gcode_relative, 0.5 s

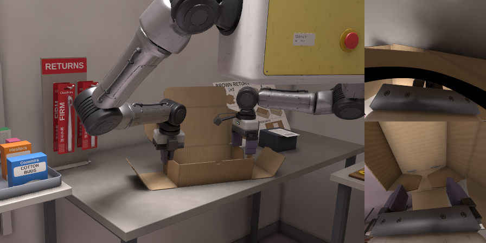R 437 -136 95, 1 0 -100, 100 1 1, 87. L 475 135 59, 20 0 -98, 1 -100 0, 7. Base. Camera -763 542 496, 91 -34 -23, -34 -94 4

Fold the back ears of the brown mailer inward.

T1 G91 G1 X0.0 Y0.0 Z0.0 A0.0 B0.0 C0.0 S87.6
T2 G91 G1 X0.9 Y0.5 Z0.1 A-0.4 B0.0 C0.1 S30.1
